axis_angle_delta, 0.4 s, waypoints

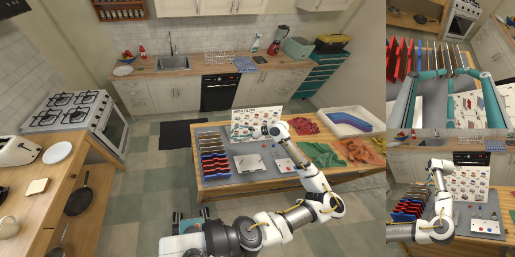R 573 -357 231, 37 63 -68, 85 -53 -2, 24, tips 0 -19 199, 16 9 200, -15 9 200. Base. Camera 90 -20 995, 60 -6 -80, -11 -99 -1

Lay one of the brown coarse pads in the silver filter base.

position: -4.3 7.2 3.9; rotation: -0.06 -0.02 1.00 32.0; gripper: 2.3; thumb: 0.0 0.0 0.0; index: 0.0 0.0 0.0; middle: 0.0 0.0 0.0
base: 0.0 0.0 0.0
